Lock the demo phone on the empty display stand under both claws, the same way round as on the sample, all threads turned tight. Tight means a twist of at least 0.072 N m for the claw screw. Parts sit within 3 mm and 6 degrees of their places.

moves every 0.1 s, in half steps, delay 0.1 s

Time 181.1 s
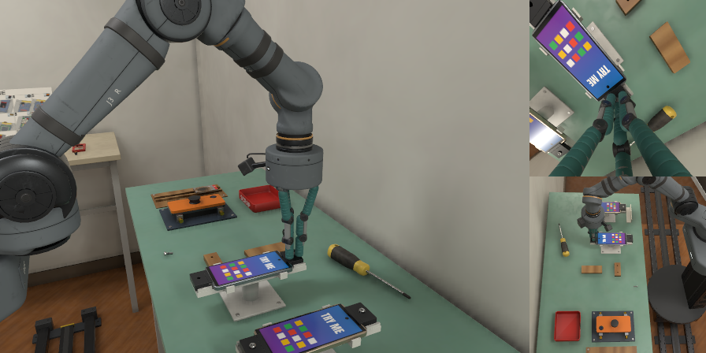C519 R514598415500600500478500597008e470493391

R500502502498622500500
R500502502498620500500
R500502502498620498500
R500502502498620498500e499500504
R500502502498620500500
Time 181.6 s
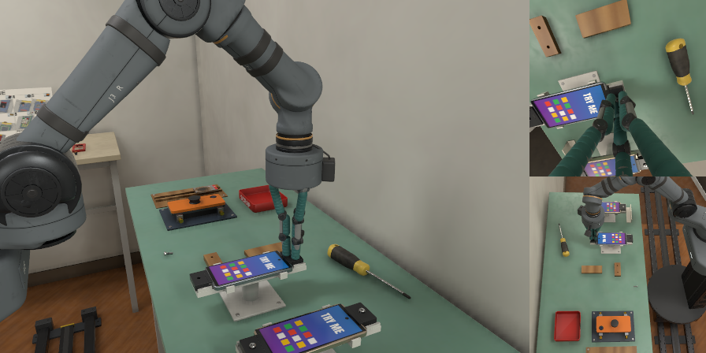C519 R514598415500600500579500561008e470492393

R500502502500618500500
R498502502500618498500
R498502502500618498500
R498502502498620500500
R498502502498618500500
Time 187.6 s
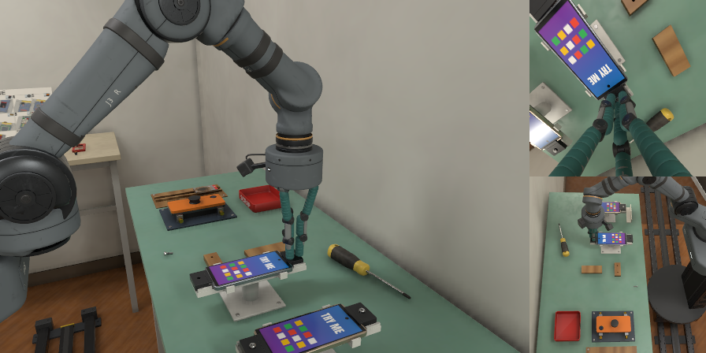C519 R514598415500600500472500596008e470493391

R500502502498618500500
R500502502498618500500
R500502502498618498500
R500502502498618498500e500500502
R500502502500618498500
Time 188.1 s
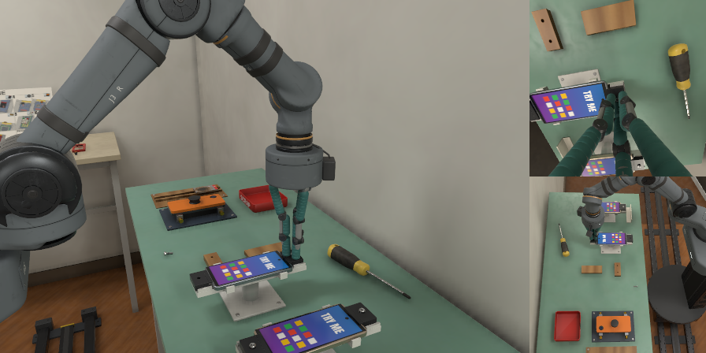C519 R514598415500600499574500567008e470492392

R500502502500616500500
R500502502500616500500
R498502502498618498500
R498502502498616498500
R498502502500616500500
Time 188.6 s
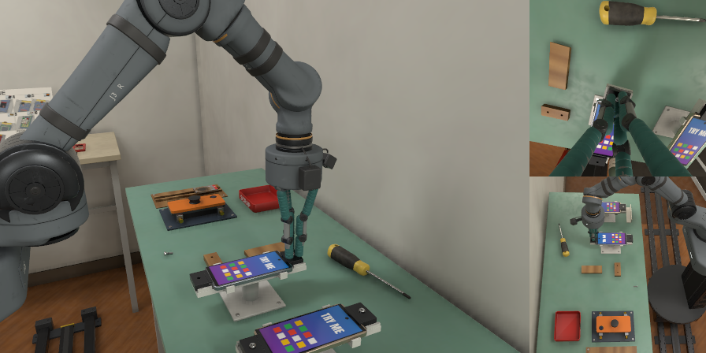C519 R514598415500600500593500464008e470491394

R500502502500618500500
R498502502500610500500
R498502502500568500500
R498502502500526500510
R500502502500504500506
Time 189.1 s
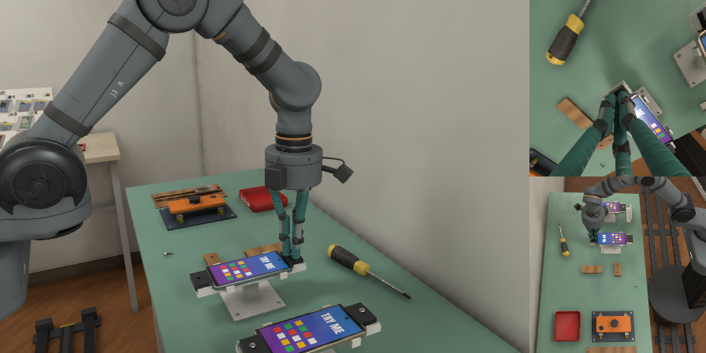C519 R514598415500600500543500410008e470490395

R498502502500500500500
hold
hold
hold
hold
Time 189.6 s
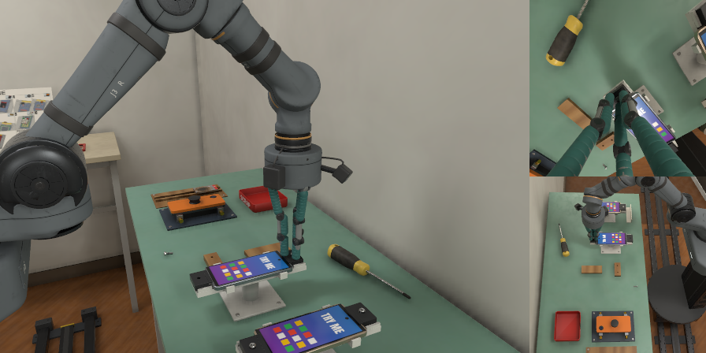C519 R513598415501600500543500410014e469490395

hold
R500490500
R494476503500498502509
R476466512500496500500
R451468522500492500500
R423478535500488500500
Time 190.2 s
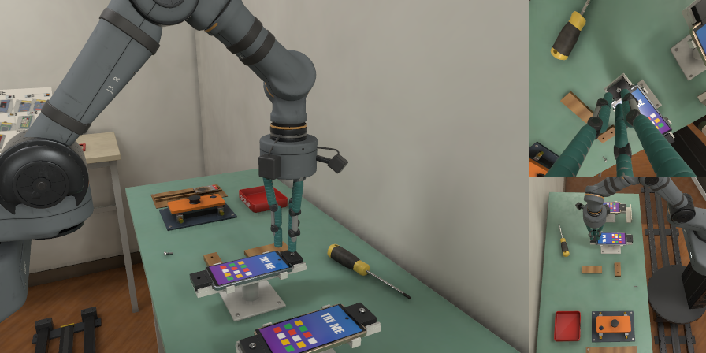C519 R508592418500600501546500411023e464486395

R404492543498488500500
R400502543498488500500
R402508543500490502500
R409514540500490502500
R413518539500490502500
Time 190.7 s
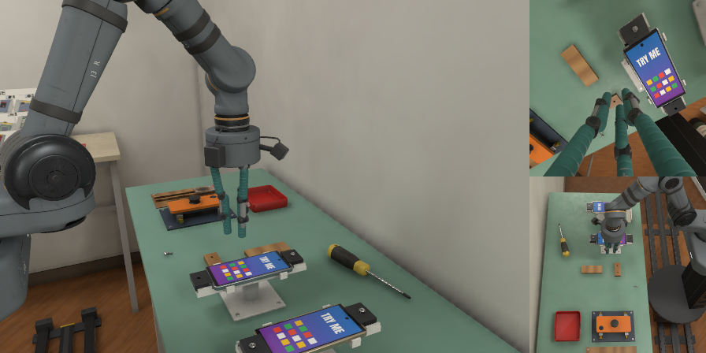C519 R482592429501600500555500416023e448479402

R414520541500490502500
R415520537498490502500
R417524534498490500500
R417528536500490500500
R417532538500490500500
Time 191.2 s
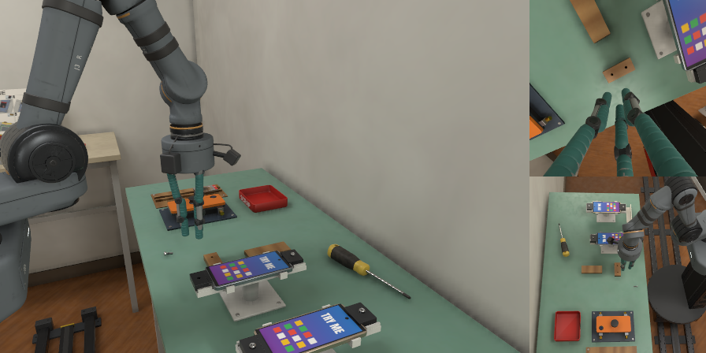C519 R459599440500600500562500422023e432477417

R421536534500490500500
R430540530498490500500
R441542524498492500500
R464536516500494500500
R483526507
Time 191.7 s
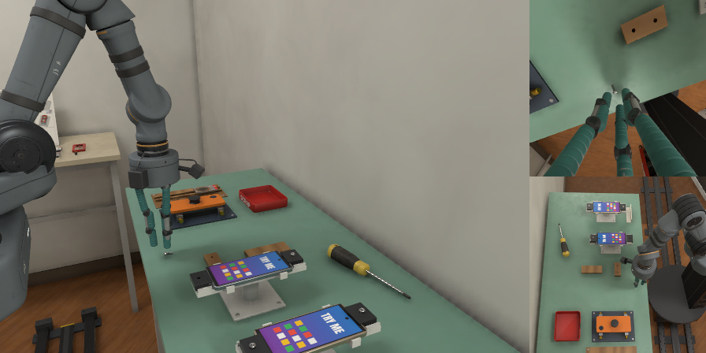C519 R442609447500600500569500427023e423482431

R496514501
R500506502
hold
R500500500
hold
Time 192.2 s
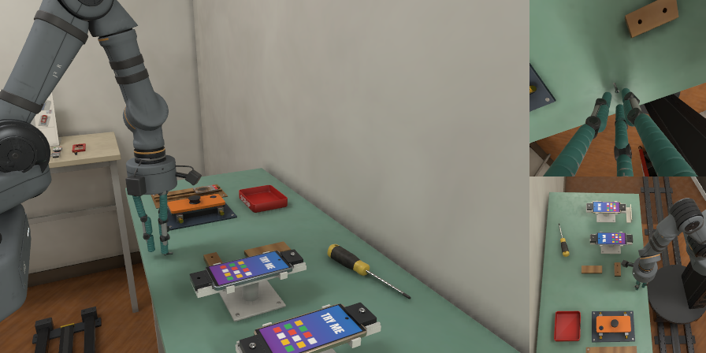C519 R441612448500600500569500427023e424483433

hold
R500502500500492500500
R502508500500484500500e501508504
R502514498500486500500e503512506
R500518498500490500500e508514509
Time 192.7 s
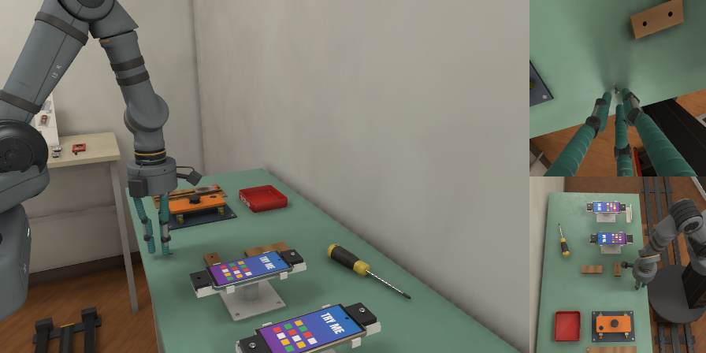C519 R441613447500600500574500433023e424485434

R500518500500494500500e506512509
R500514500e505510507
R500506500e503506504
Re502504502
R500506500500500502500
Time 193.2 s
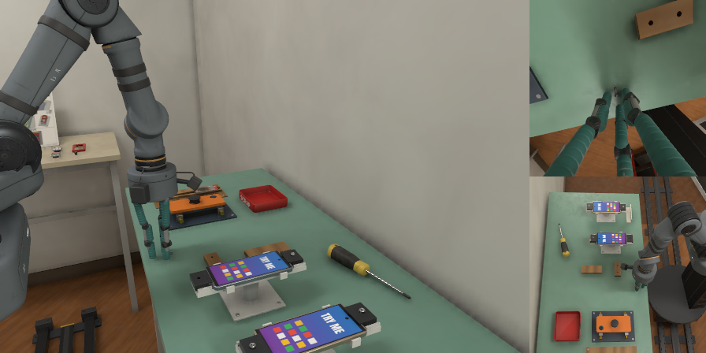C519 R441615447500600500576500435023e425487435

hold
hold
R500504502
R502502502500500500490
R502502502500500500490e496504501
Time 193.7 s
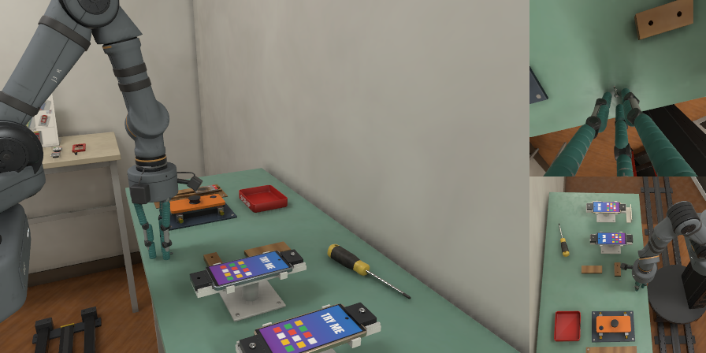C519 R442615447500600500576500435021e425487435

R500502500500500500487e492506499
Re494504499
hold
hold
R502490500498498500496
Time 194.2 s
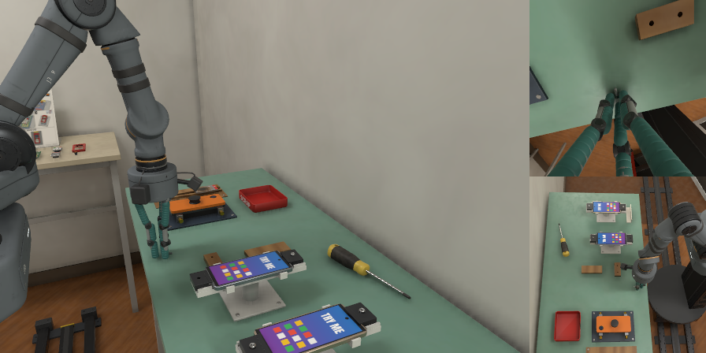C519 R442616447500600500576500435012e424487434

R504476497496494499500e476490492
R509468484485480496500e463490494
R517464469472464493500
R528464453460452491500
R539462443450444492500
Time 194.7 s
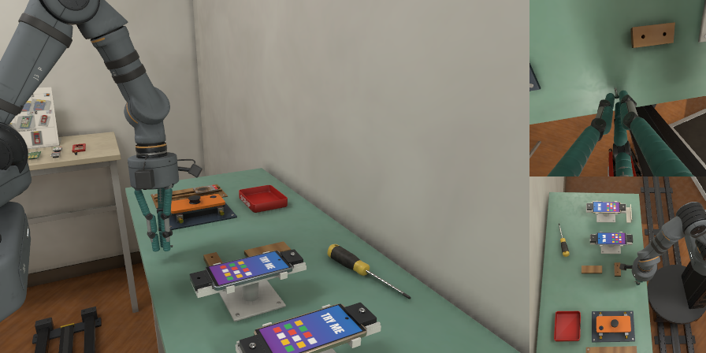C519 R445607441506598483590487457012e417485434

R544462436445440497500
R545464431441440502500
R547466431441442508500
R547466431437444513500
R547468431434448519500
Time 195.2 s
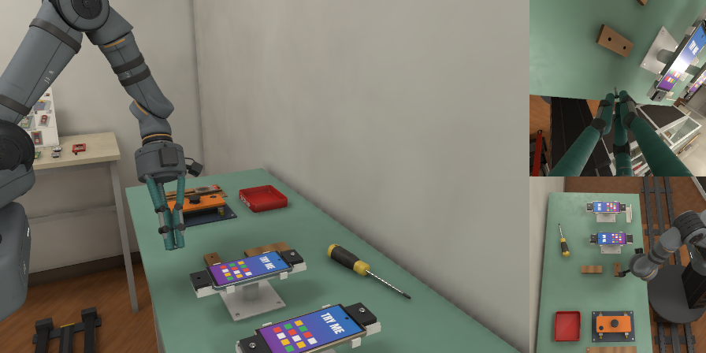C519 R457598423522579443597487519012e419489443

R545472430433452522500
R545474430433458525500
R545476431432462530500
R540486438436470531500
R534494448446478527500
